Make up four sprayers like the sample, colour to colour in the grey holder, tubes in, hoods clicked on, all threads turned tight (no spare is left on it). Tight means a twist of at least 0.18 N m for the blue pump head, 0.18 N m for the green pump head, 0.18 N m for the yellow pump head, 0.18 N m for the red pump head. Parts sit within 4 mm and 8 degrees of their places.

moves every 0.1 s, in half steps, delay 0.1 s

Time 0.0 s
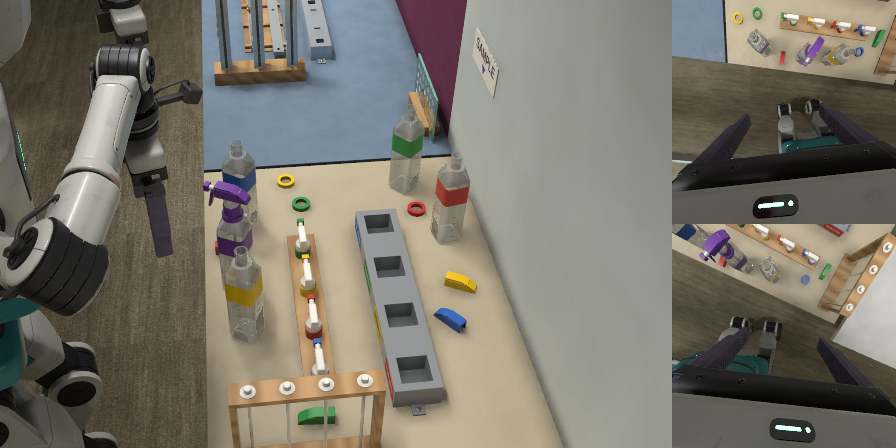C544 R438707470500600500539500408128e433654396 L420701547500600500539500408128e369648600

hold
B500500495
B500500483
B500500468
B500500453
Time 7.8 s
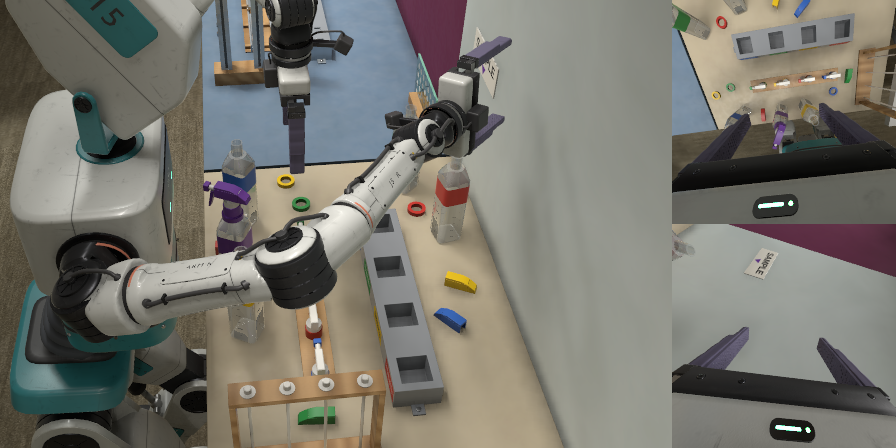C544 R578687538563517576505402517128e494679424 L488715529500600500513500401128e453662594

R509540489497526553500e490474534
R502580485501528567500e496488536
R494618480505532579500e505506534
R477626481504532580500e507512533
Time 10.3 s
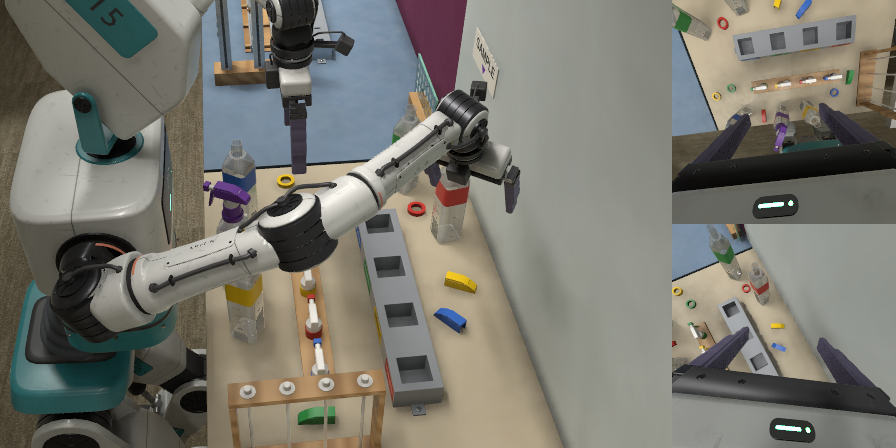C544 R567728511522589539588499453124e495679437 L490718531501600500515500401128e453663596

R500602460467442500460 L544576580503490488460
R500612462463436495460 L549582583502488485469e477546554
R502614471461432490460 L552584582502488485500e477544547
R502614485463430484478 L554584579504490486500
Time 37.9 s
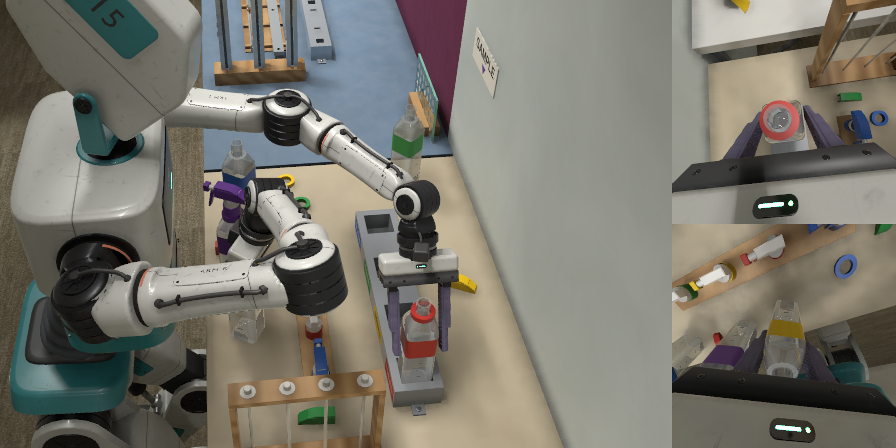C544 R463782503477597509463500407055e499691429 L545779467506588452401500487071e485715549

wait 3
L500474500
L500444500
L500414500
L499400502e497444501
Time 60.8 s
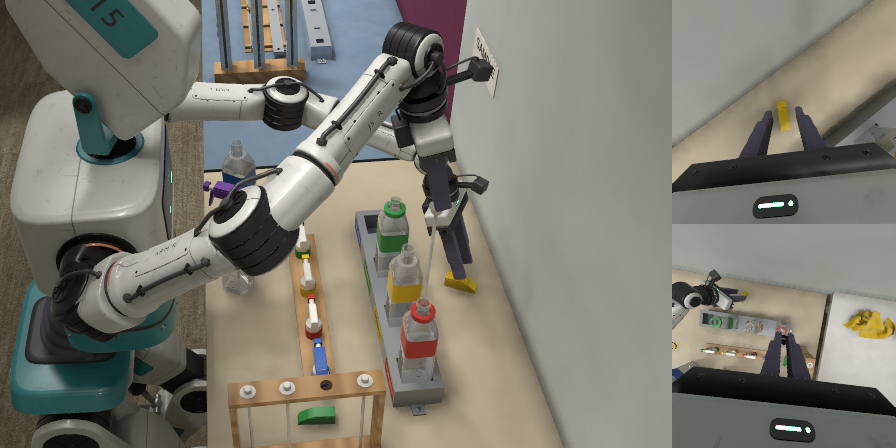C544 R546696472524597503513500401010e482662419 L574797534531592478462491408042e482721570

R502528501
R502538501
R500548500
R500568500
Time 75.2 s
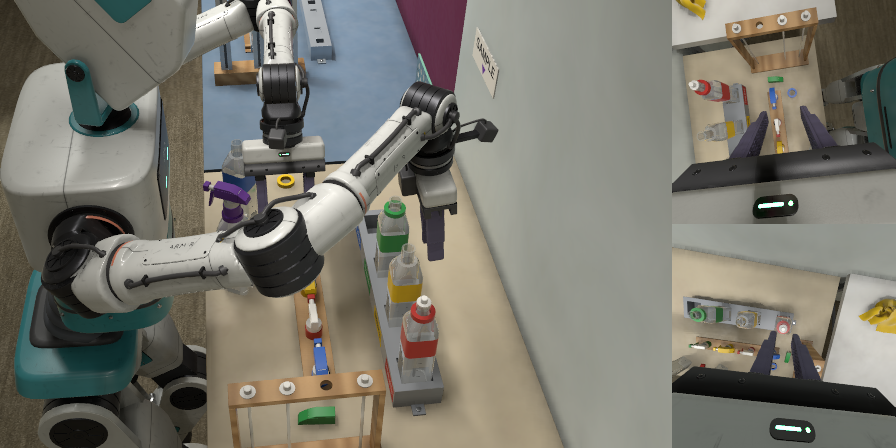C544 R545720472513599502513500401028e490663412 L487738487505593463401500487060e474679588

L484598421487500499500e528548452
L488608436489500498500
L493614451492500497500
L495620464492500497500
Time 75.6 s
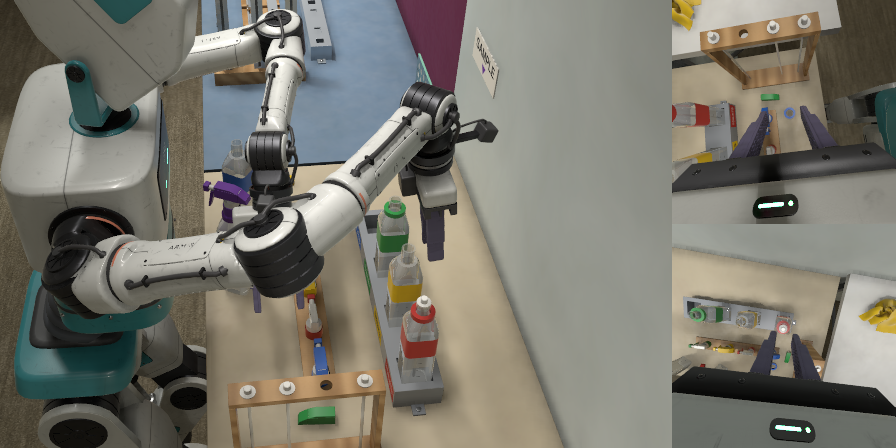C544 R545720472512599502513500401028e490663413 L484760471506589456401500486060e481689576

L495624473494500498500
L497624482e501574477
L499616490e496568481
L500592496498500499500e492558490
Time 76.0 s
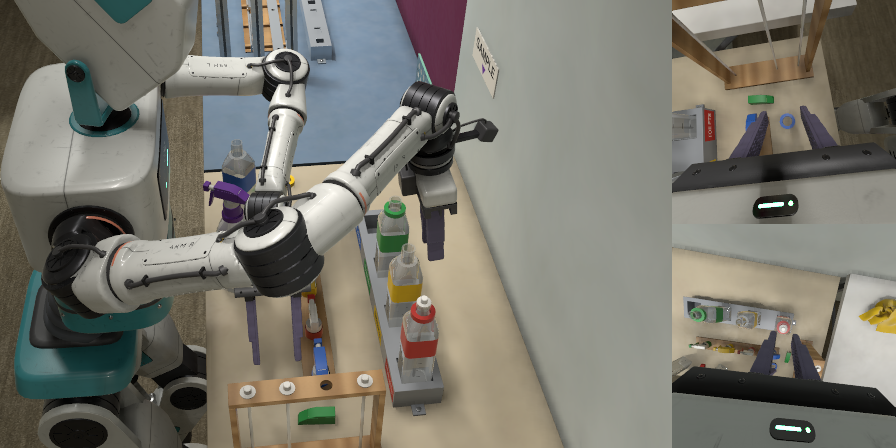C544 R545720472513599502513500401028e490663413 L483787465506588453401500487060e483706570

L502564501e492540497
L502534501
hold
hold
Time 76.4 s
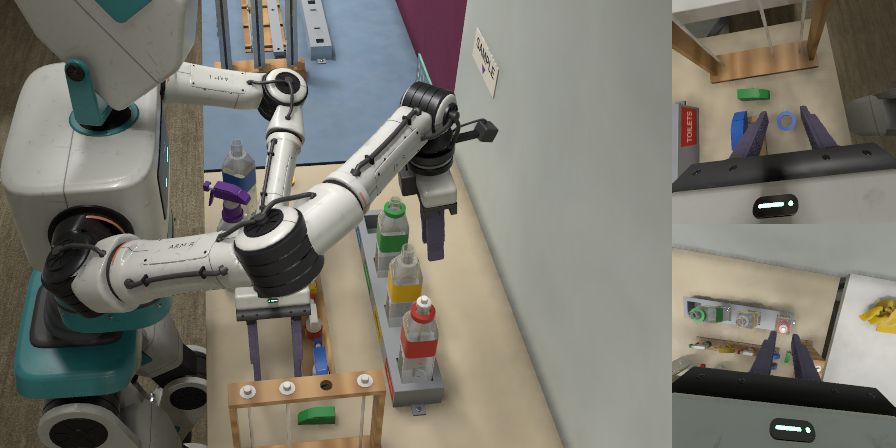C544 R545720472513599502513500401028e490663412 L483799464506588452401500487060e481715568

hold
hold
L501520503
L498542503
L499544502
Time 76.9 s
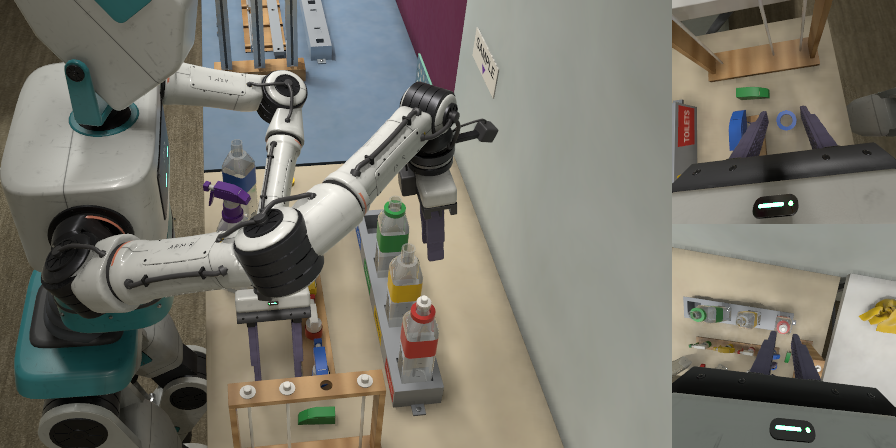C544 R545720472513599502513500401028e490663412 L483802465506588452401500487060e481717568

L500534500
L500518500
hold
hold
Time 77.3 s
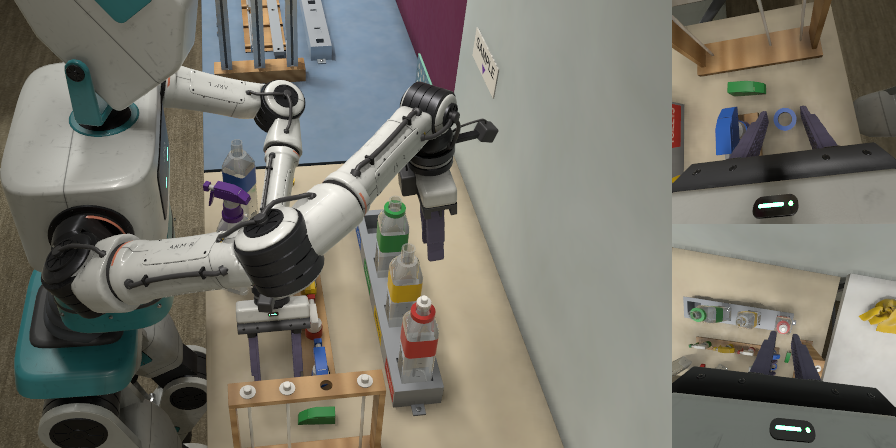C544 R545720472513599502513500401028e490663412 L483808465506588452401500487060e480721567

L500500500500498500472
hold
hold
hold
hold
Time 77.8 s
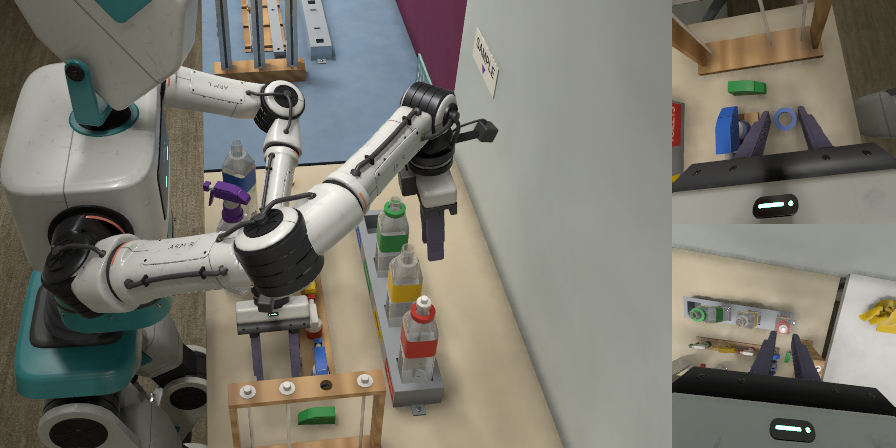C544 R545720472513599502513500401028e490663412 L483808465507588452401500486041e480722567

hold
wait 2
L500476504500502500500
L500454512500508500500
L502444539502522501500
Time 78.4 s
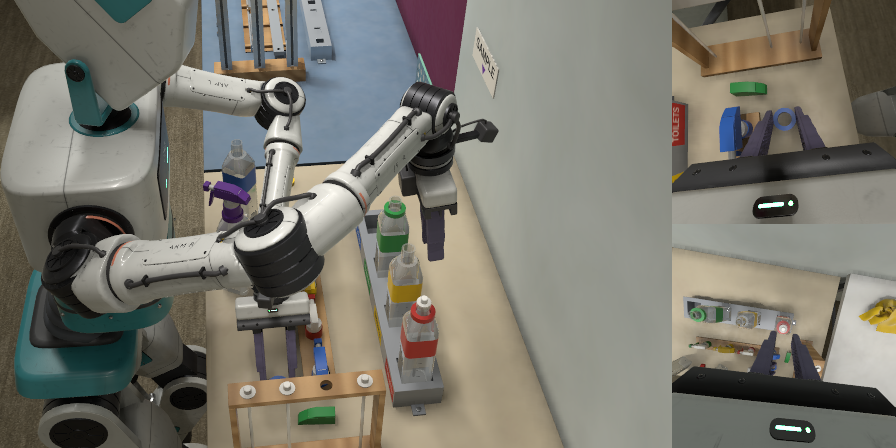C544 R545720472513599502513500401028e490663412 L483803466506588452401500489040e481718569

L501440569502536501500
R500500500 L502438591500546500500
L500440602500554500500
L499442606501558503500
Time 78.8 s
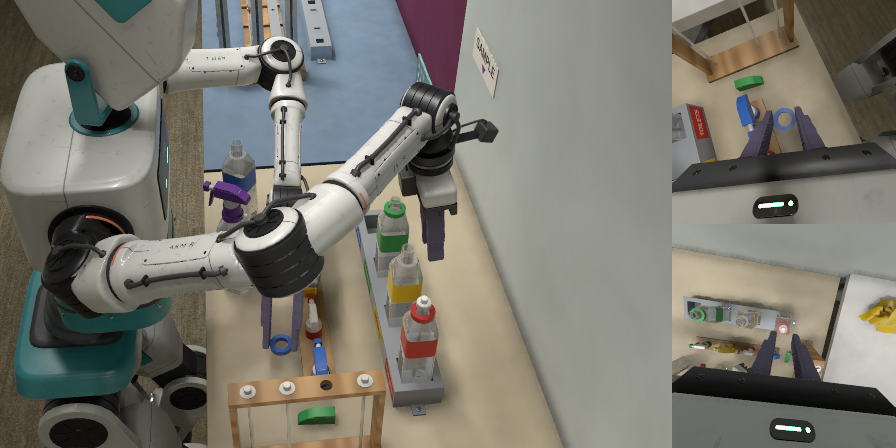C544 R545720472513599502513500401028e490663412 L483791482493588453401501516040e479706581

L500444609501558503500
L496444611501558503500
L491444612502560501500e468474551
L486444612502560501500e472470541
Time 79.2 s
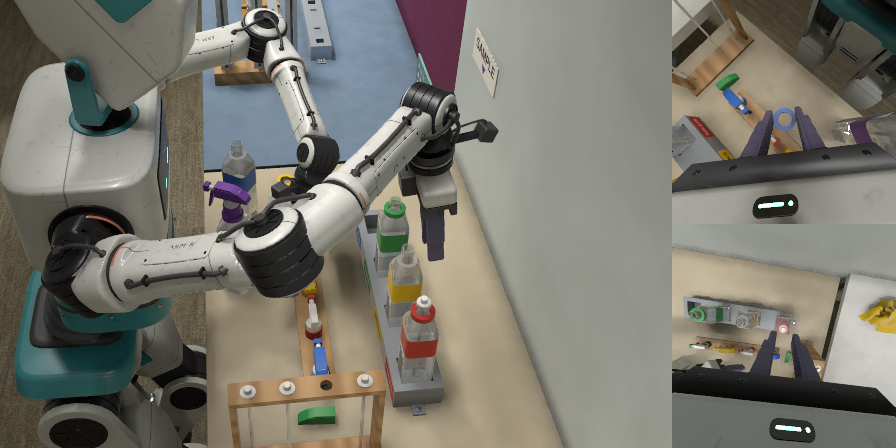C544 R545720472513599502513500401028e490663412 L483778506473588460417501556040e471701597

L481444613501560503500e471476534
L475444614501562503500e469472535
Re500502500 L469444613502562501500
L461442610502560501500
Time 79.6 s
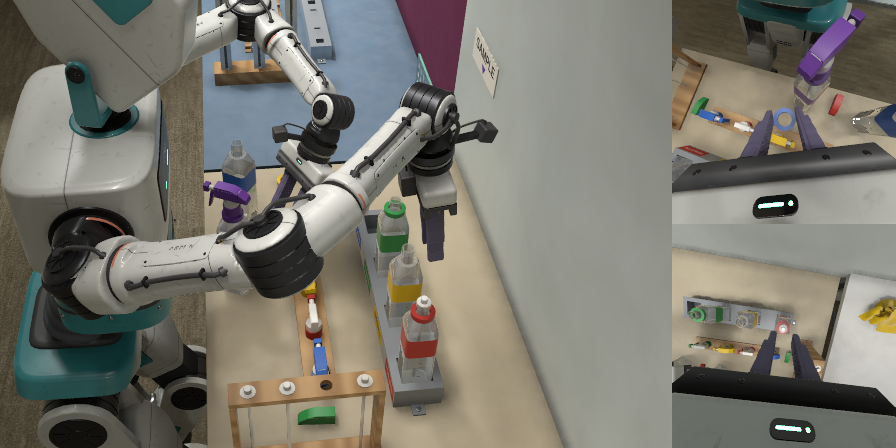C544 R545721472512599502513500401028e490664412 L478766531459588476451501587040e464694606

L457444610502560501500
L452448609503560502500
L449448607503560502500
L446450608502560501500e444482536
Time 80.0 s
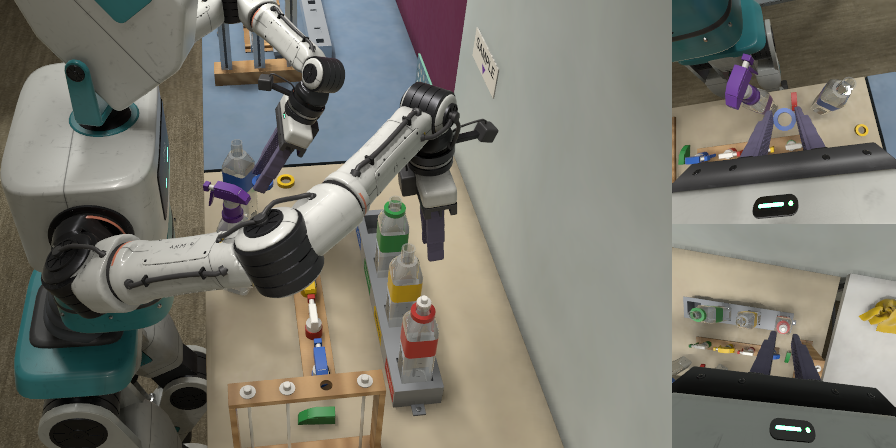C544 R545720472512599502513500401028e490663412 L468753554453588496494501600040e455689614

L446456608503560502500e438470534
L451472599503556502500e438478532
L459490583502548504500
L475514555502530504500
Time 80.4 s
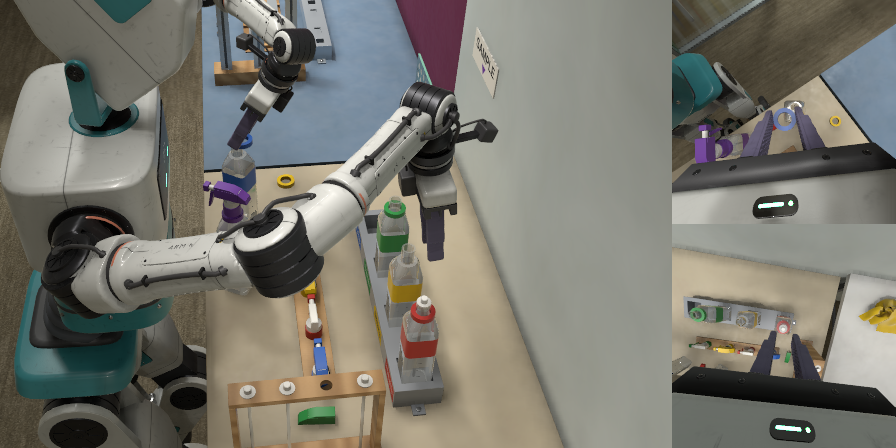C544 R545720472512599502513500401028e490663412 L457746576456588517536500593040e441685622

L487530528502514501500
L495522511500506500500
hold
hold
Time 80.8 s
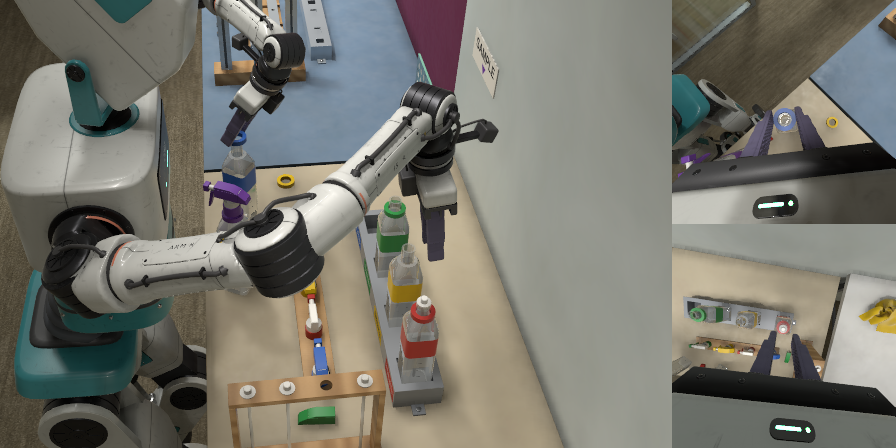C544 R545720472512599502513500401028e490663412 L454750582457588522546500589040e435687625

hold
L500500500507500497500
L499500497515500491500
L498500496522500488500e523472486
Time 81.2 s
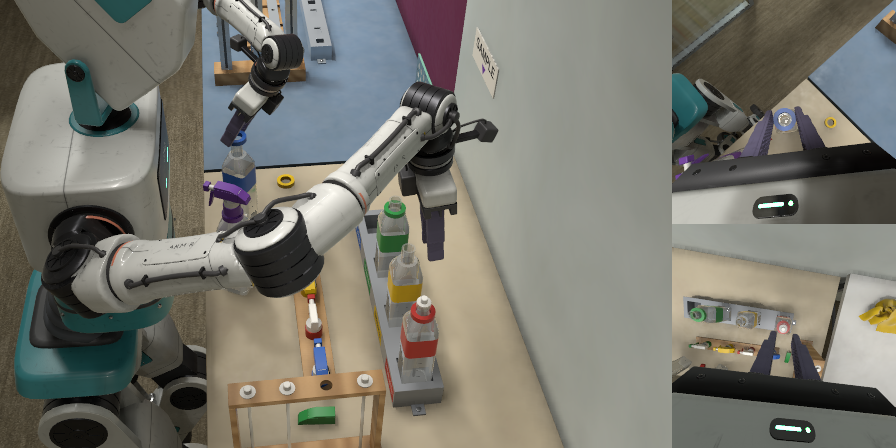C544 R545720472513599502513500401028e490663412 L454750582459588525546496589040e436687625

L498500496523500486500
L499500494523500486500e530462479
L498502496521500489500e534460472
L499502497520500491500e534466472
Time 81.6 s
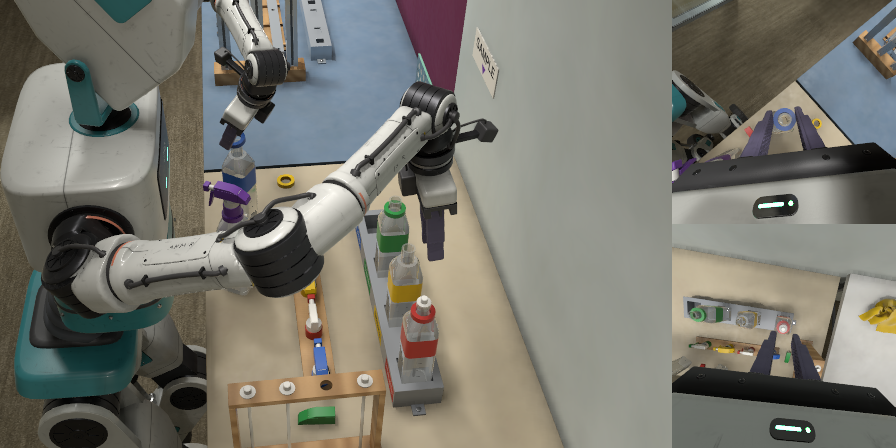C544 R545720472513599502513500401028e490663412 L454750581468585541545476586040e442681621

L498504499513500494500e523476479
L498506499
L501504503
L503502507
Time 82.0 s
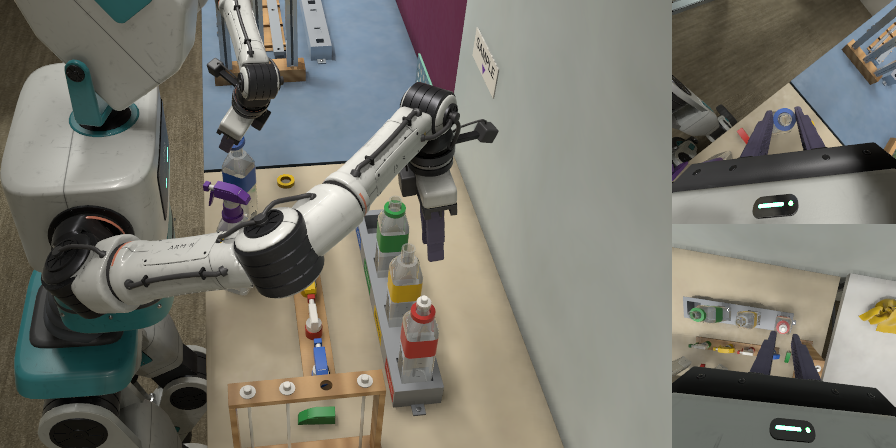C544 R545720472512599502513500401028e490663412 L454751581471583548544467584040e447676616

L503502507
L502502504
L502506501
L502508501497500501500
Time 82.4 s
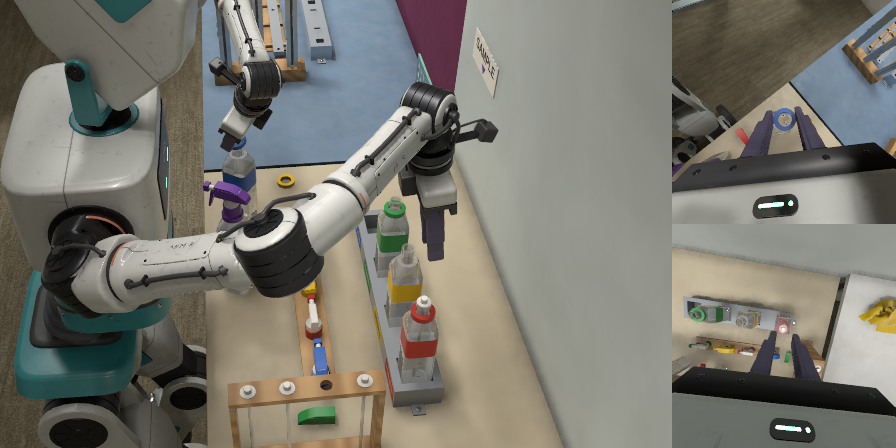C544 R545720472513599502513500401028e490663412 L454751582471583547544467584040e446676617

L502508501487500506500e480504513
L499508502475500513500
L499508502472500515500
L500506500473500513500
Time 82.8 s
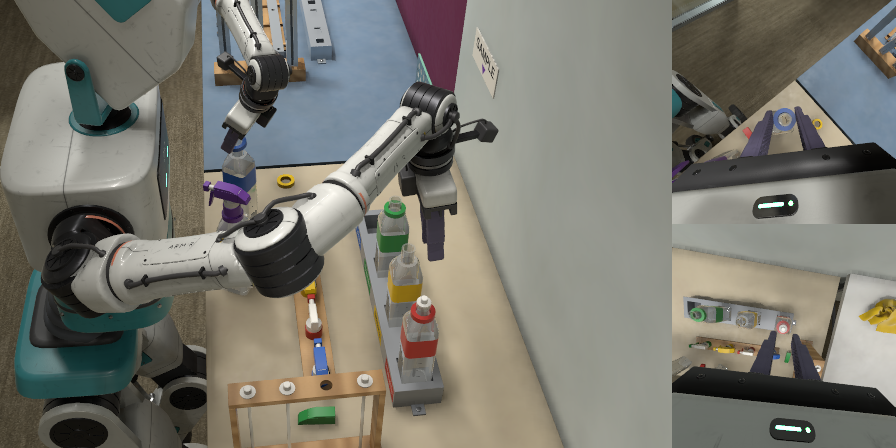C544 R545720472513599502513500401028e490663412 L454753582465586536545482587040e442678620

L501506498478500512500
L500508500483500508500
L500510500490500505500
L500510500
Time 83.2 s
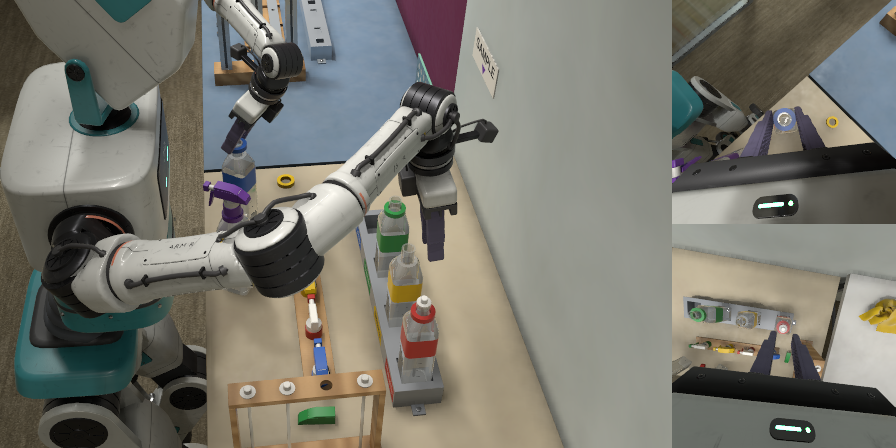C544 R545720472513599502513500401028e490663412 L454755582458588522546499589040e436682624

L500510500
L500510500
L500510500
L500510500
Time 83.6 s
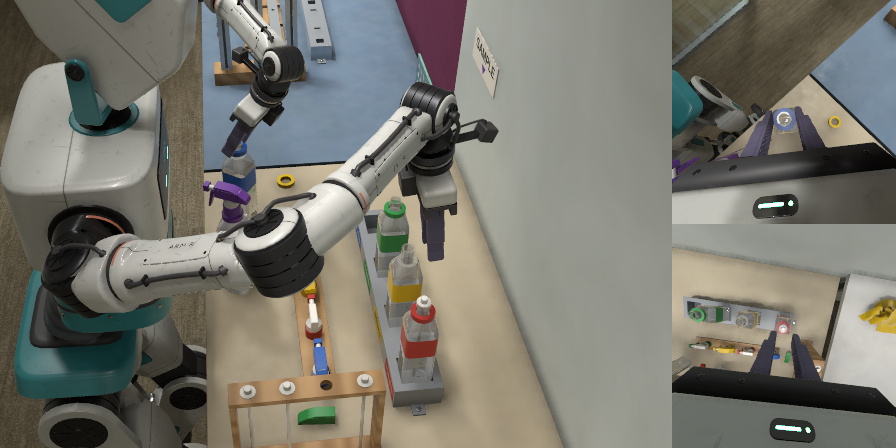C544 R545720472513599502513500401028e490663412 L454757582458588522546500589040e436683624

L500510500
L500508500
L500506500
L500502500
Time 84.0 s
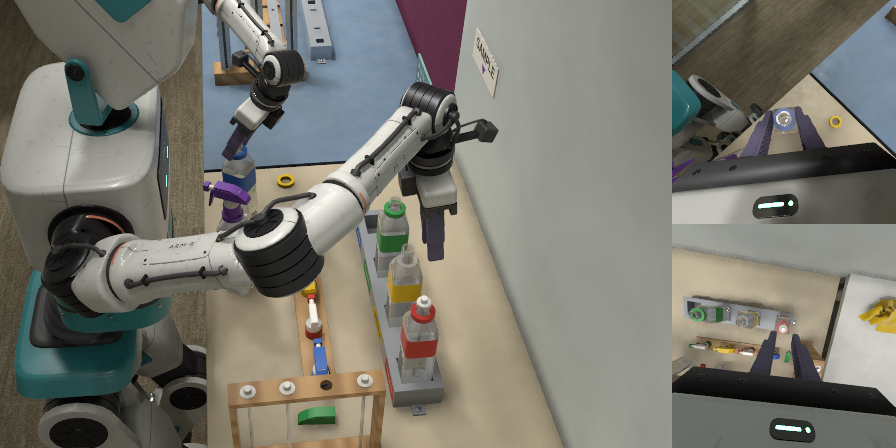C544 R545720472513599502513500401028e490663412 L454759582458588522546500589040e436684624

hold
hold
L500502500500500500536
hold
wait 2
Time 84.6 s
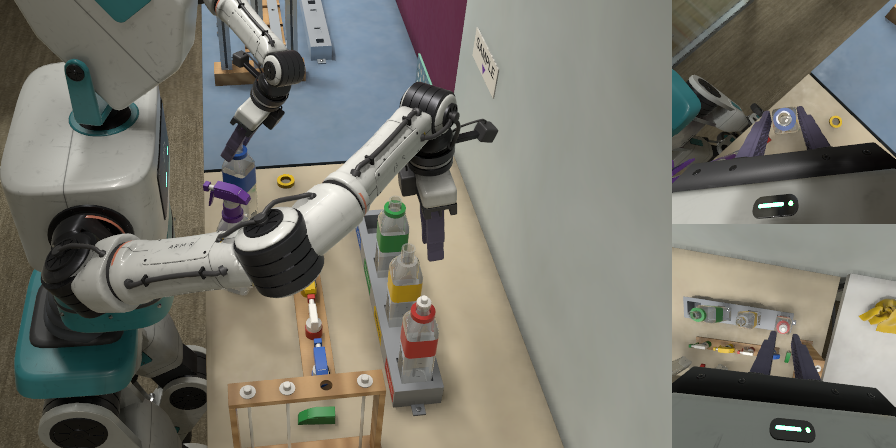C544 R545720472512599502513500401028e490663412 L454759582457588522546500589070e437684624

hold
hold
L497510501
L492528505
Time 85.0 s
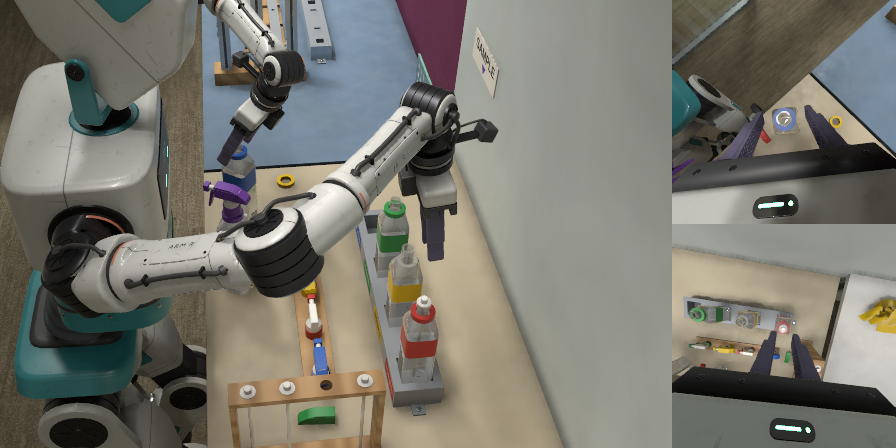C544 R545720472513599502513500401028e490663412 L454760582457588522546500589076e436685624

L491548506
L493562503e507516500
L497564501
L500558500
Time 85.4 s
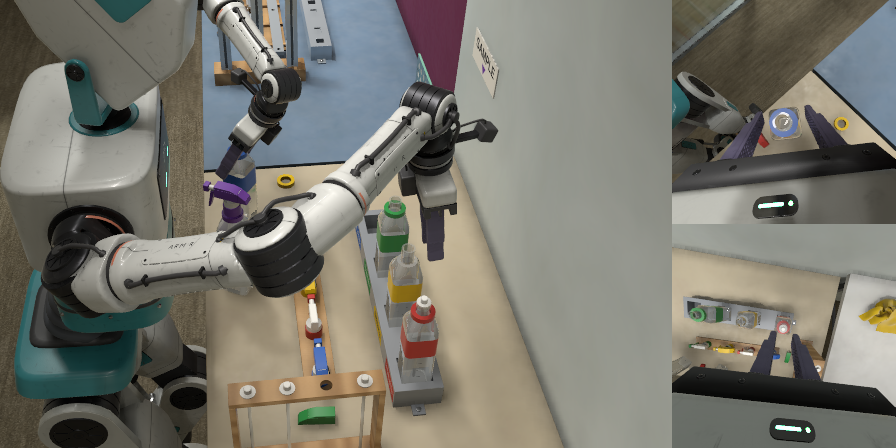C544 R545720472513599502513500401028e490663412 L452771583457588522546500589076e437687624

L500548500
L500534500
L500520500
L500508500
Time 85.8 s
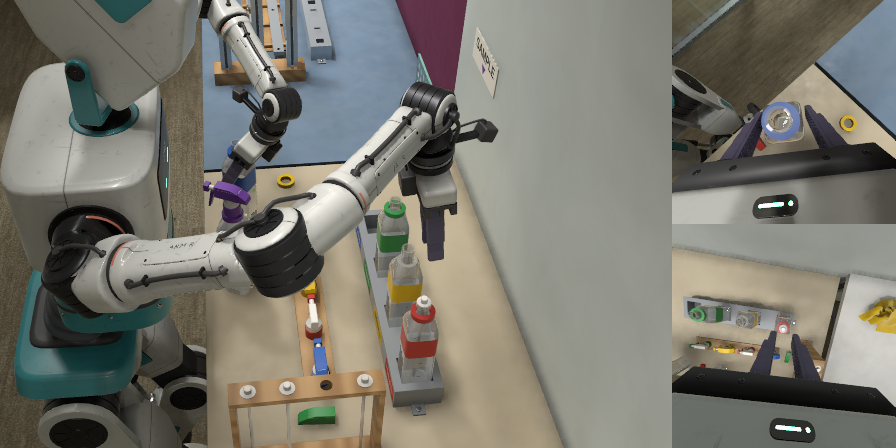C544 R545720472513599502513500401028e490663412 L452780583457588522546500589076e440691623

hold
hold
L500500500500500500470
hold
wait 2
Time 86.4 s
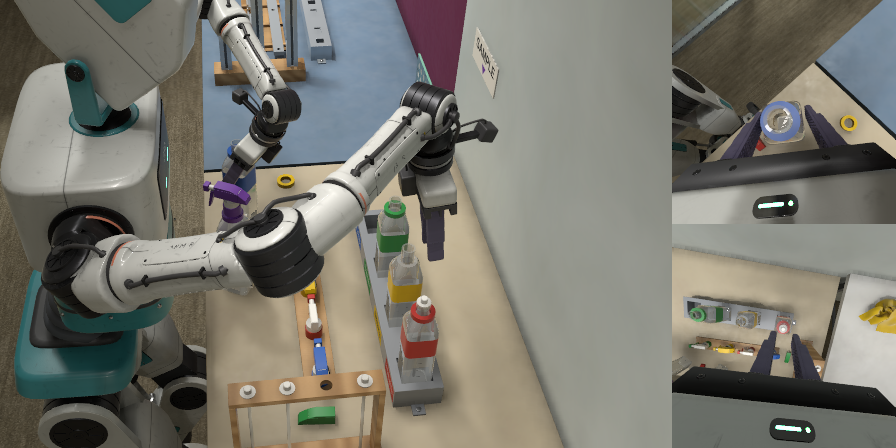C544 R545720472513599502513500401028e490663412 L452781583457588522546500589076e440692623

hold
hold
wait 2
L500472500
L506444499500494500500
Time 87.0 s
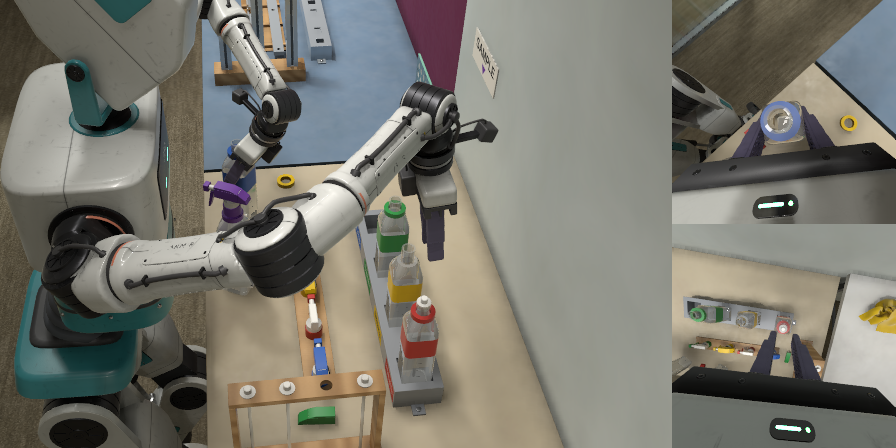C544 R545720472513599502513500401028e490663412 L452781583457588522546500589055e440692623

L526426493500478500500e494468498
L549422486502458501500
L575438479502438501500
L591460472499424502500
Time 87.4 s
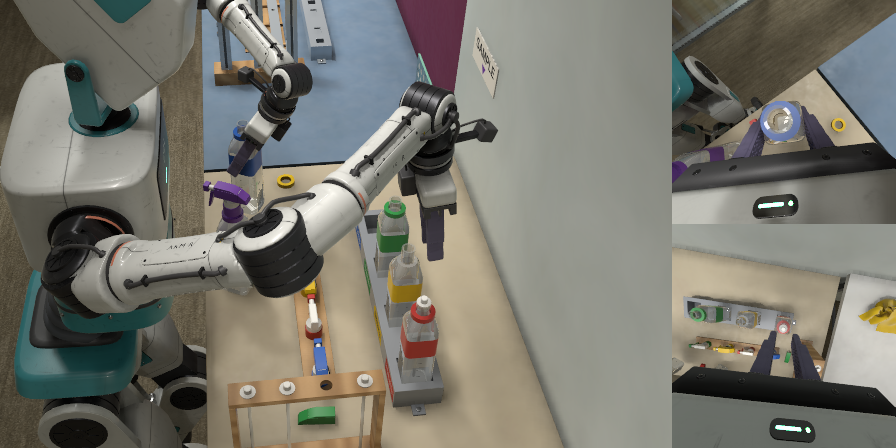C544 R545720472513599502513500401028e490663412 L458766581455588514530500595055e439686623

L599478470500418500500e532492483
L604490471501416498500e530496483
L604498471501416498500e530502483
L604502474501418498500e527502484
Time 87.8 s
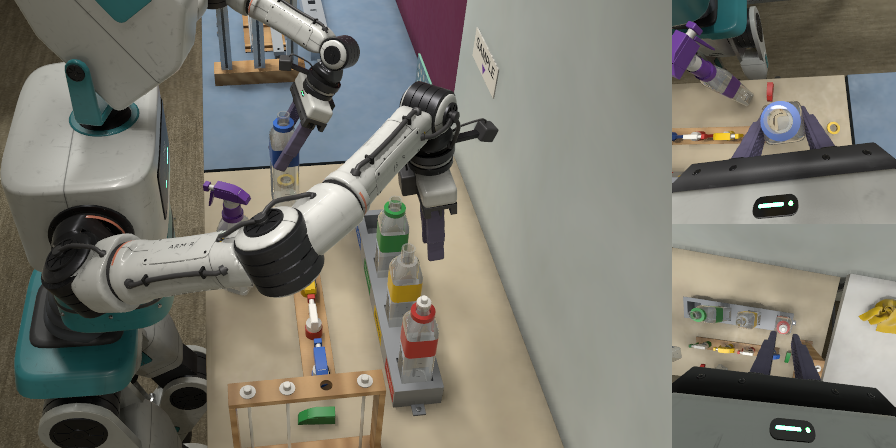C544 R545720472513599502513500401028e490663412 L480760575454587485469500595055e446684619

L608504476499418497500e523504486
L610506475499416497500e519508488
L610506475501416498500e516506489
L610508479501416498500e516502489
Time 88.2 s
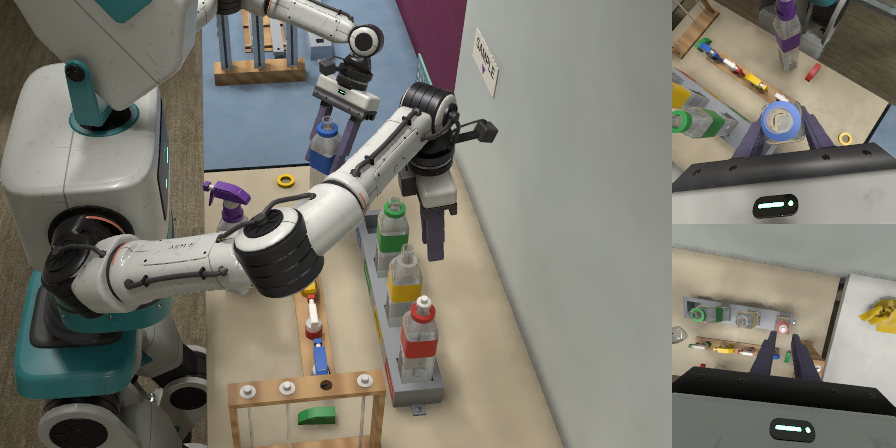C544 R545720472513599502513500401028e490663412 L504760569472587461418500558055e452685616

L607512480501420498500
L598518484501426498500
L570526490501446498500
L541532495501470498500
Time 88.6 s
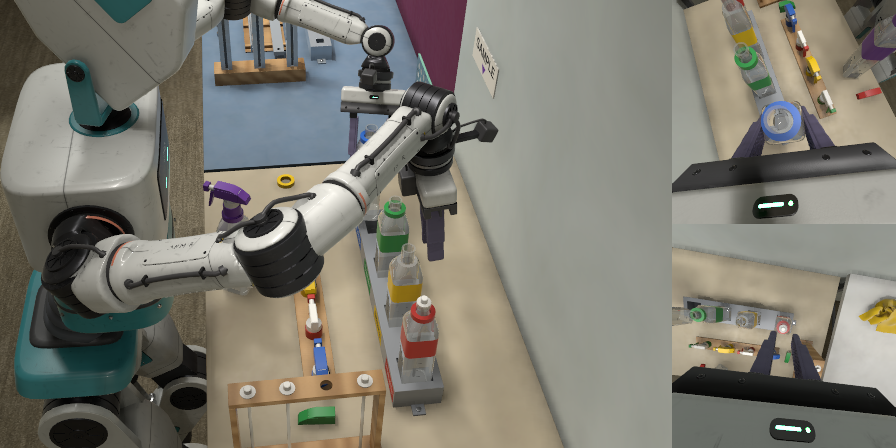C544 R545720472513599502513500401028e490663412 L527762565499588452400499501055e456686613

L517524499501486498500
hold
hold
L500500500
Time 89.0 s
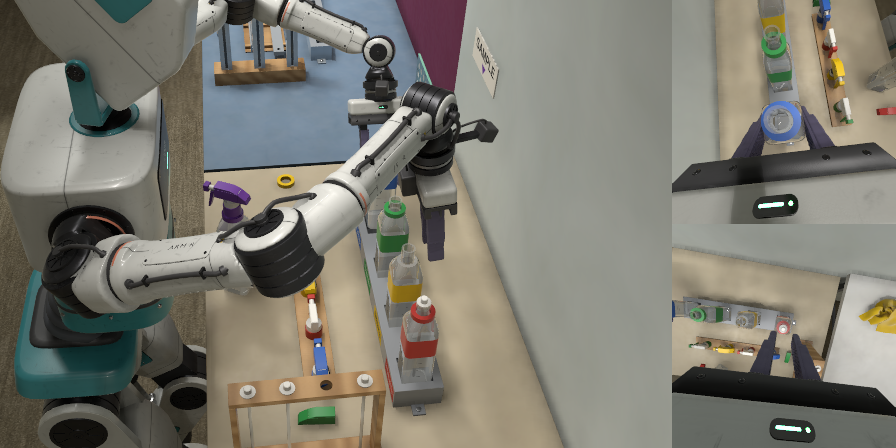C544 R545720472513599502513500401028e490663412 L532767564506588453401500486055e457688612

hold
L501506498
L500510496
L499514497
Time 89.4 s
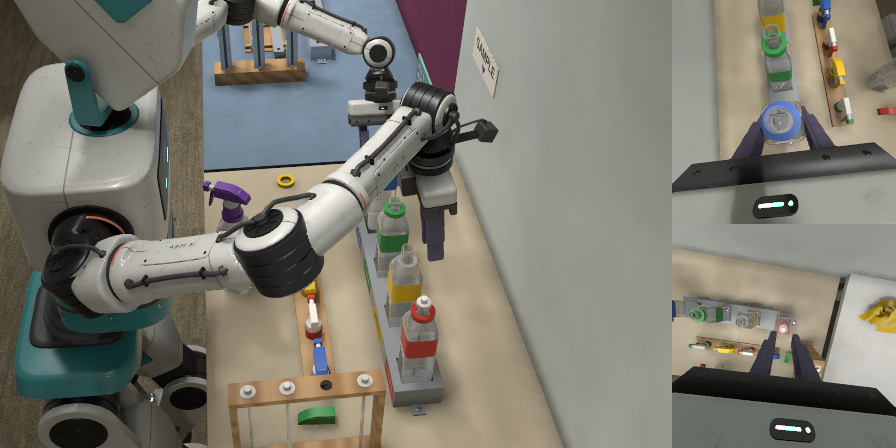C544 R545720472513599502513500401028e490663412 L532768564506588453401500487055e457689612

L500516500e504504498
L500522500e505502496
L500530500
L500536500
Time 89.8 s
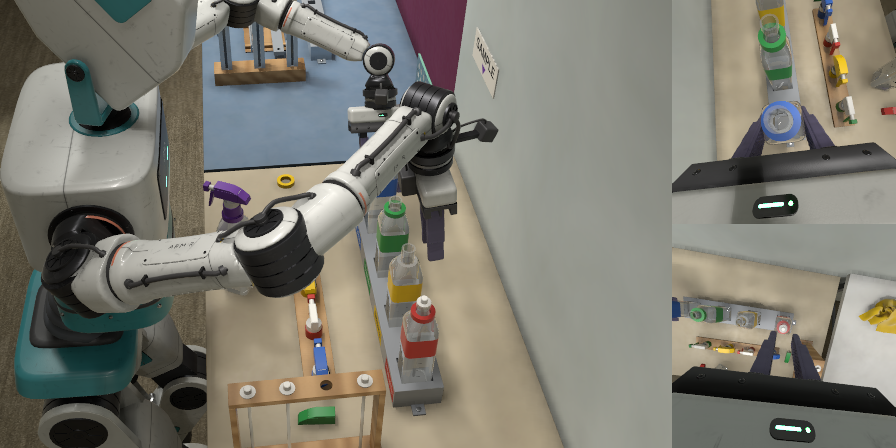C544 R545720472513599502513500401028e490663412 L532772564506588453401500487055e458690611

L500536500
L502526501
L500516500
L500508500
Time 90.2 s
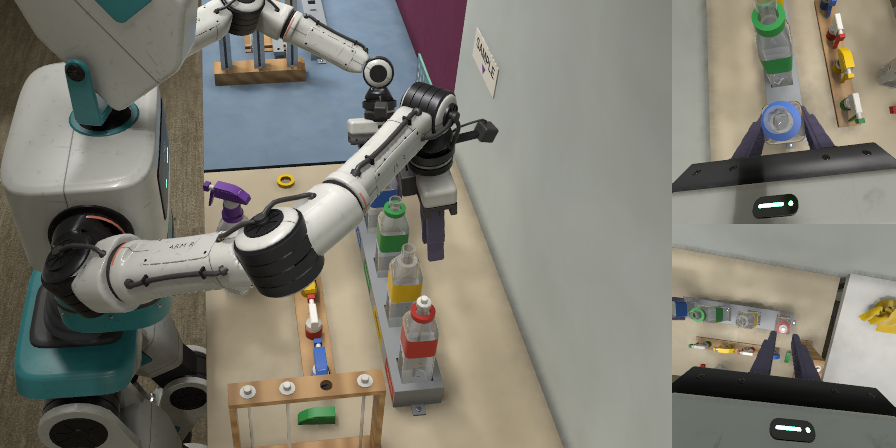C544 R545720472513599502513500401028e490663412 L533779564506588453401500487055e459693611

hold
hold
L500500500
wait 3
L500500500500500500516
hold
hold
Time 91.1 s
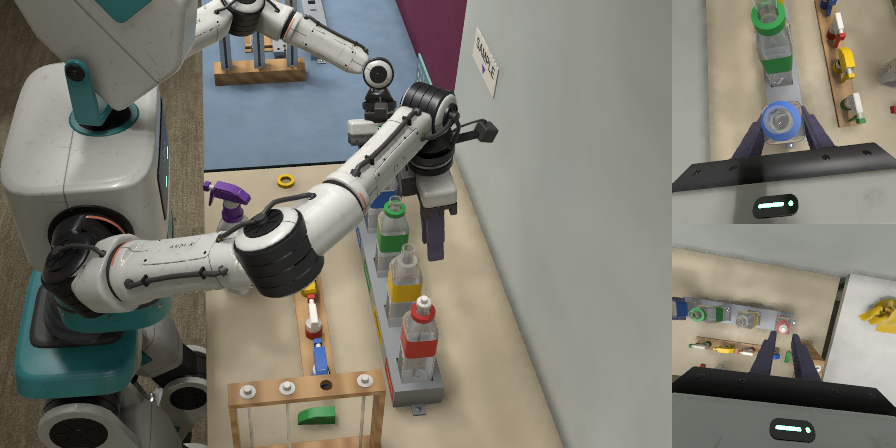C544 R545720472513599502513500401028e490663412 L533779564506588453401500487055e460694611

hold
hold
hold
R500500500500500500514
R492502497 L500480500
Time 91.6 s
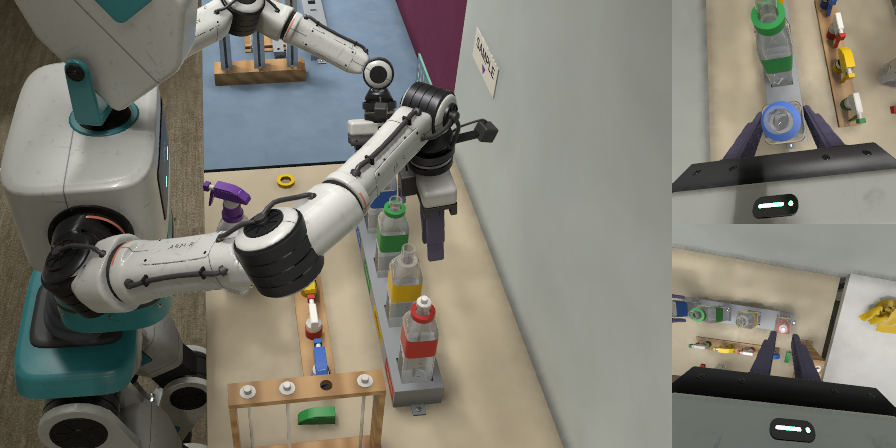C544 R545720472513599502513500401028e490663412 L533779564506588453401500487071e460694611

R481504493499498497500 L500454500
R472522487497498493500 L498422499
R467546484497498493500 L497398501e484452507
R464562482496496495500 L497394505500502500500e486450503
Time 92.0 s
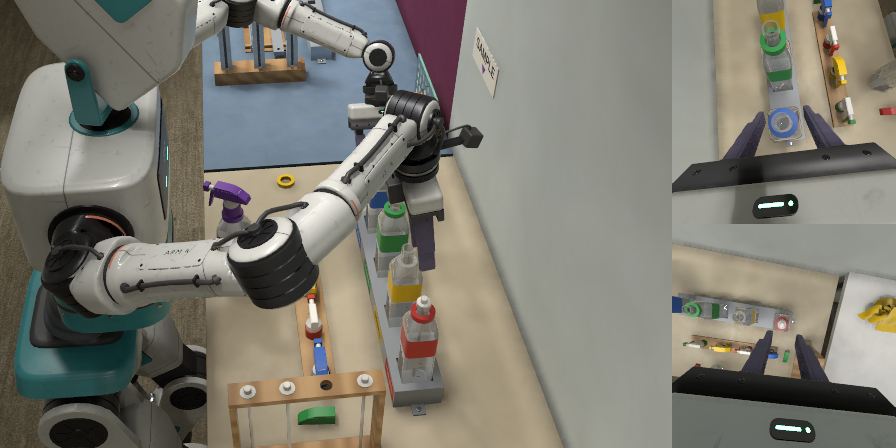C544 R541724470516599500514498401042e489663408 L532766564506588453401500486071e458690612

R465564485496496495500 L494402513500506500500e487458501
R465564485496498495500 L485434535500512500500
R465564485497498493500 L476472561500518500500
R466564486497496493500 L469514580499524502500
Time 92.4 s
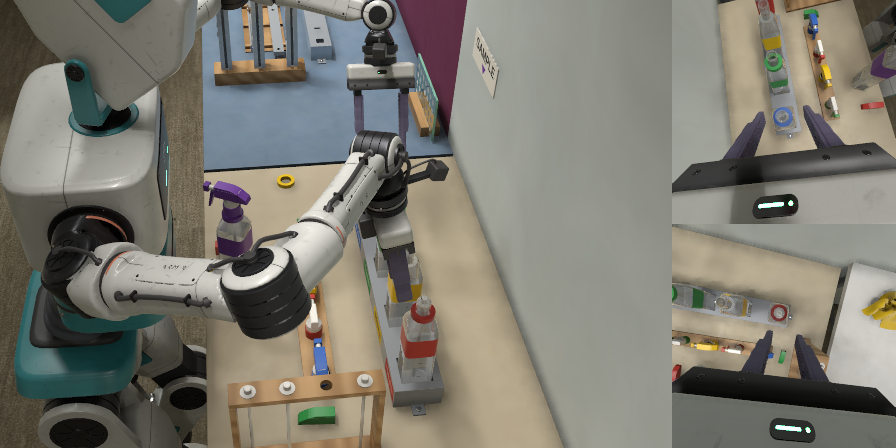C544 R533738466520598498517494402042e487667400 L530748570504588453400501493071e454681613

R466564486496498495500e496514481 L462546590499528502489
R465564485496498495500e496514483 L457562591500528500500
R465562485497498493500e496516483 L452568588500528500500
R465562485499498494500e499520487 L443572580502530501500
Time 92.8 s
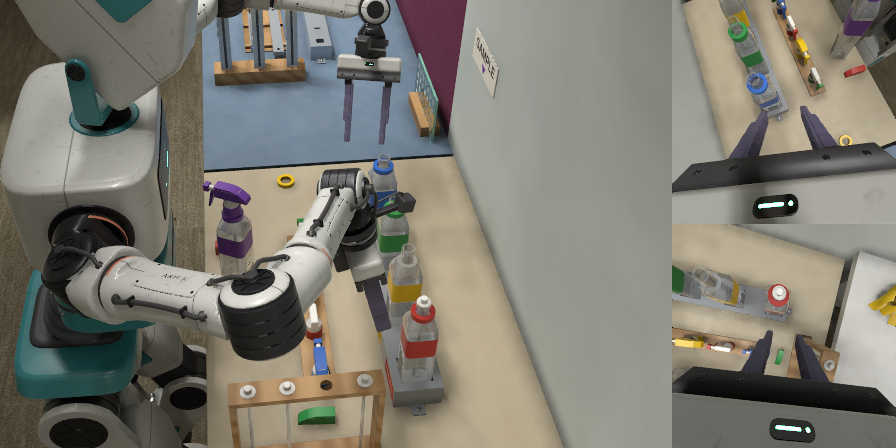C544 R525753463525597496518491402042e486671396 L521758589494588452401500514060e451687617

R466564486499496494500e502522489 L432574571502530501500
R465564485496496495500 L423572562500530500500
R465562485497498493500 L415570553500530500500
R465564485497498493500 L410570542503528499500e458518525
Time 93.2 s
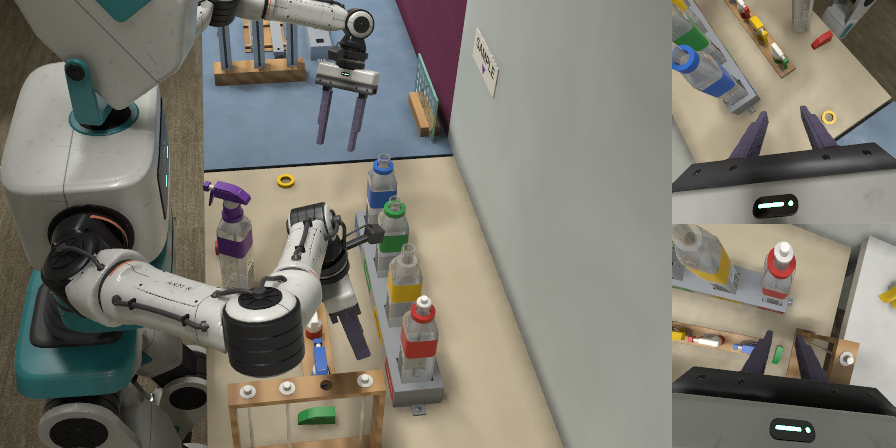C544 R517767459530595494520488403042e486676393 L505774604483587455407500536060e447694620

R466564483497498493500 L407570536503528499500e452510524
R465562485497498493500 L410570531500526500500
R465562485497498493500 L416570528499524502500
R466564486497498493500e509558496 L439560521500518500500
